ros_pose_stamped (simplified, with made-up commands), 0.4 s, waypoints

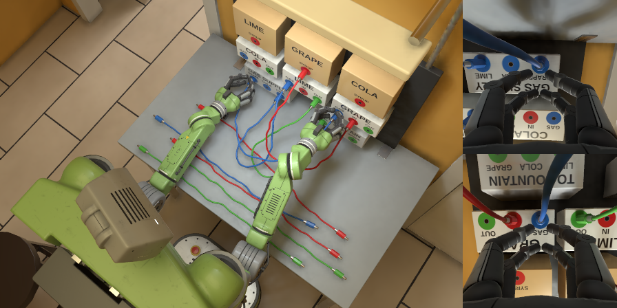R 706 -138 224, 95 0 -31, 0 100 0, 18, tips 19 -15 144, 18 19 145, -18 10 144, -18 -7 143. L 704 208 98, 97 -2 -23, 2 100 0, 18, tips 19 15 144, 18 -19 146, -18 -9 143, -18 8 144. Base. Camera 75 -365 1571, 24 28 -93, 60 -79 -9
right_pose: {position: {x: 0.7055, y: -0.1382, z: 0.2241}, orientation: {x: 0.000, y: 0.808, z: -0.001, w: 0.589}}
right_gripper: {position: 0.0180}
right_thumb: {thumb_x: 0.0185, thumb_y: -0.0152, thumb_z: 0.1441}
right_index: {index_x: 0.0184, index_y: 0.0188, index_z: 0.1452}
right_middle: {middle_x: -0.0184, middle_y: 0.0102, middle_z: 0.1435}
right_ring: {ring_x: -0.0184, ring_y: -0.0067, ring_z: 0.1429}
left_pose: {position: {x: 0.7040, y: 0.2082, z: 0.0985}, orientation: {x: 0.010, y: 0.783, z: -0.007, w: 0.622}}
left_gripper: {position: 0.0184}
left_thumb: {thumb_x: 0.0187, thumb_y: 0.0150, thumb_z: 0.1443}
left_index: {index_x: 0.0184, index_y: -0.0194, index_z: 0.1455}
left_middle: {middle_x: -0.0184, middle_y: -0.0088, middle_z: 0.1433}
left_ring: {ring_x: -0.0184, ring_y: 0.0083, ring_z: 0.1437}
base: {forward: 0.0000, left: 0.0000, turn_left: 0.000}

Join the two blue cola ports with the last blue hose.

right_pose: {position: {x: 0.6273, y: -0.1543, z: 0.2355}, orientation: {x: 0.135, y: 0.826, z: -0.091, w: 0.539}}
right_gripper: {position: 0.0267}
right_thumb: {thumb_x: 0.0185, thumb_y: -0.0219, thumb_z: 0.1467}
right_index: {index_x: 0.0184, index_y: 0.0212, index_z: 0.1466}
right_middle: {middle_x: -0.0184, middle_y: 0.0213, middle_z: 0.1461}
right_ring: {ring_x: -0.0184, ring_y: -0.0215, ring_z: 0.1471}
left_pose: {position: {x: 0.6246, y: 0.2269, z: 0.1270}, orientation: {x: -0.129, y: 0.810, z: 0.092, w: 0.565}}
left_gripper: {position: 0.0273}
left_thumb: {thumb_x: 0.0187, thumb_y: 0.0219, thumb_z: 0.1465}
left_index: {index_x: 0.0184, index_y: -0.0224, index_z: 0.1465}
left_middle: {middle_x: -0.0184, middle_y: -0.0215, middle_z: 0.1462}
left_ring: {ring_x: -0.0184, ring_y: 0.0213, ring_z: 0.1461}
base: {forward: 0.0001, left: 0.0000, turn_left: 0.000}
